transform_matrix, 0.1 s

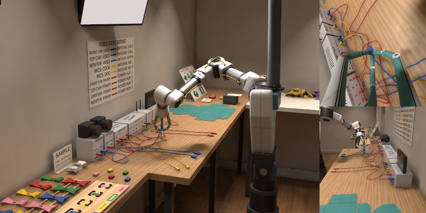R 616 -333 91, 22 -55 -80, -29 75 -59, 7, tips 0 -15 201, 6 3 200, -7 3 200. Base. Camera -145 1704 717, 35 -91 -22, -93 -36 0
matrix: -0.933 -0.288 0.218 0.616 -0.361 0.752 -0.552 -0.333 -0.005 -0.593 -0.805 0.091; gripper: 0.007; thumb: 0.000 -0.015 0.201; index: 0.006 0.003 0.200; middle: -0.007 0.003 0.200
base: 0.000 0.000 0.000

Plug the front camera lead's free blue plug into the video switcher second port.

matrix: -0.622 -0.553 0.555 0.669 -0.783 0.448 -0.431 -0.391 -0.010 -0.702 -0.712 0.084; gripper: 0.000; thumb: 0.000 -0.010 0.199; index: 0.002 -0.002 0.198; middle: -0.003 -0.002 0.198
